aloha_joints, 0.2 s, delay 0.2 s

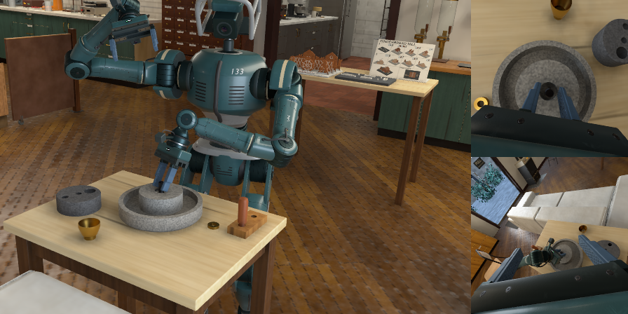R joints 97 58 -39 123 -87 89 55, 403 -180 465, 69 45 -56, 35 -89 -28, 110. L joints 61 9 -67 96 -136 89 40, 488 -62 93, 38 -23 -90, -54 -84 -1, 34. Torso joints 362. Base. Camera 1740 467 676, -91 -22 -34, -26 97 5
[1.062, 0.163, -1.170, 1.678, -2.380, 1.557, 0.701, 0.31, 1.687, 1.015, -0.676, 2.153, -1.518, 1.559, 0.967, 1.00, 0.362, 0.000, 0.000, 0.000]

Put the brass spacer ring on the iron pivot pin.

[1.089, 0.157, -1.152, 1.688, -2.356, 1.589, 0.705, 0.31, 1.642, 1.035, -0.679, 2.139, -1.496, 1.547, 0.901, 1.00, 0.362, 0.000, 0.000, 0.000]
